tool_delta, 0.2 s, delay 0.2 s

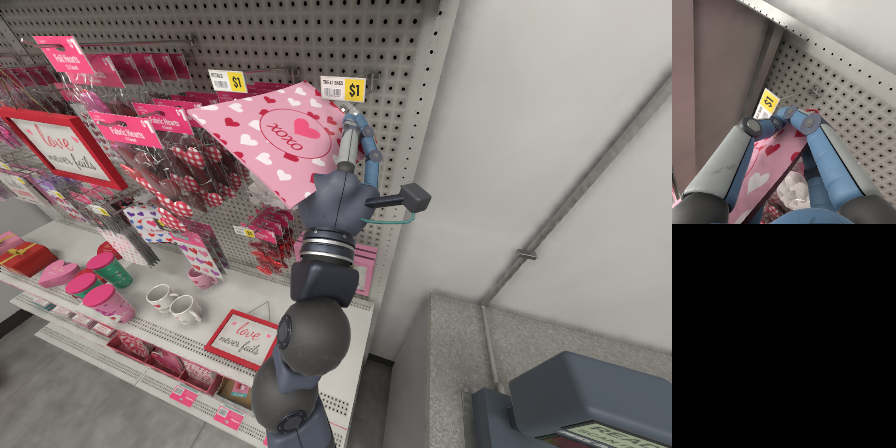R 15 104 310, 15 -50 86, -18 84 52, 0, tips 0 -8 148, 10 -10 149, 12 7 147, 2 6 142. Base. Camera 1693, 0 66 75, 100 0 0

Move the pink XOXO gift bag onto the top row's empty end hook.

R500502500500500500500t500515491i475510485m489477486r510494494 B500500500
